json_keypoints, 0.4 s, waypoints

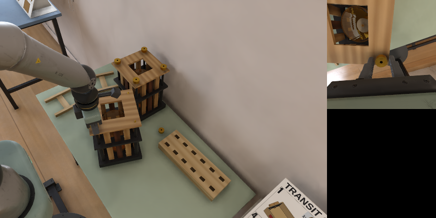R 362 59 277, 0 0 -100, -26 -97 0, 36. Base. Camera 214 -436 985, 42 46 -78, 78 -62 6
{"arm": {"points": [362.0, 58.7, 396.6, 369.4, 85.6, 276.6, 354.9, 31.8, 276.6]}, "base": [0.0, 0.0, 0.000]}

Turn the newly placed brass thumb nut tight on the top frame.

{"arm": {"points": [361.6, 58.5, 396.5, 375.6, 71.1, 276.5, 347.7, 45.6, 276.6]}, "base": [0.0, 0.1, 0.001]}
